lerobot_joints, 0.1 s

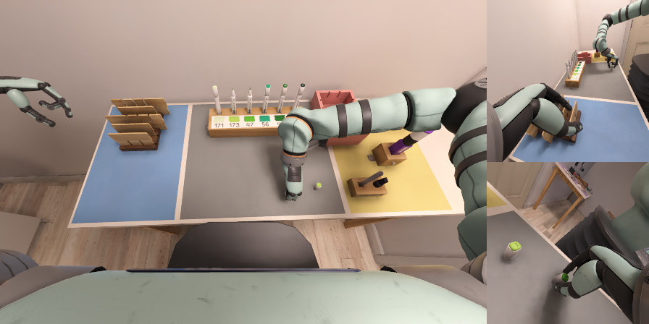R joints 77 49 -93 114 -96 88 48, 280 -134 29, -1 0 -100, -100 4 1, 10, tips 13 23 105, 13 54 106, 5 36 62. L joints 98 94 -120 75 -42 94 87, 408 438 205, -44 -36 -82, -64 77 1, 15, tips 13 -20 104, 13 -59 105, 6 -36 62. Torso joints 248. Base. Head 0 57. Camera 123 1 553, 43 0 -90, 0 -100 0
{"right_j1.pos": 76.8, "right_j2.pos": 49.1, "right_j3.pos": -93.2, "right_j4.pos": 113.8, "right_j5.pos": -96.1, "right_j6.pos": 88.0, "right_j7.pos": 48.3, "right_grip.pos": 12, "right_thumb_x.pos": 13.0, "right_thumb_y.pos": 23.2, "right_thumb_z.pos": 104.6, "right_index_x.pos": 12.7, "right_index_y.pos": 54.4, "right_index_z.pos": 105.7, "right_middle_x.pos": 5.1, "right_middle_y.pos": 36.4, "right_middle_z.pos": 62.0, "left_j1.pos": 98.4, "left_j2.pos": 94.1, "left_j3.pos": -119.8, "left_j4.pos": 75.0, "left_j5.pos": -41.8, "left_j6.pos": 94.2, "left_j7.pos": 87.0, "left_grip.pos": 19, "left_thumb_x.pos": 13.2, "left_thumb_y.pos": -19.9, "left_thumb_z.pos": 104.5, "left_index_x.pos": 13.0, "left_index_y.pos": -59.1, "left_index_z.pos": 105.1, "left_middle_x.pos": 5.6, "left_middle_y.pos": -36.5, "left_middle_z.pos": 61.8, "t1.pos": 248.4, "forward.pos": 0.0, "left.pos": 0.0, "turn_left.pos": 0.0, "pan.pos": 0.0, "tilt.pos": 57.2}

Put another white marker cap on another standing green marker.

{"right_j1.pos": 76.6, "right_j2.pos": 49.1, "right_j3.pos": -93.3, "right_j4.pos": 113.7, "right_j5.pos": -96.3, "right_j6.pos": 87.7, "right_j7.pos": 48.5, "right_grip.pos": 4, "right_thumb_x.pos": 13.0, "right_thumb_y.pos": 28.1, "right_thumb_z.pos": 104.6, "right_index_x.pos": 13.7, "right_index_y.pos": 48.5, "right_index_z.pos": 105.7, "right_middle_x.pos": 4.7, "right_middle_y.pos": 36.9, "right_middle_z.pos": 61.7, "left_j1.pos": 98.3, "left_j2.pos": 94.1, "left_j3.pos": -119.8, "left_j4.pos": 75.0, "left_j5.pos": -41.8, "left_j6.pos": 94.2, "left_j7.pos": 86.9, "left_grip.pos": 19, "left_thumb_x.pos": 13.3, "left_thumb_y.pos": -19.8, "left_thumb_z.pos": 104.5, "left_index_x.pos": 12.9, "left_index_y.pos": -59.3, "left_index_z.pos": 105.6, "left_middle_x.pos": 5.6, "left_middle_y.pos": -36.5, "left_middle_z.pos": 61.7, "t1.pos": 248.4, "forward.pos": 0.0, "left.pos": 0.1, "turn_left.pos": 0.0, "pan.pos": 0.0, "tilt.pos": 57.2}
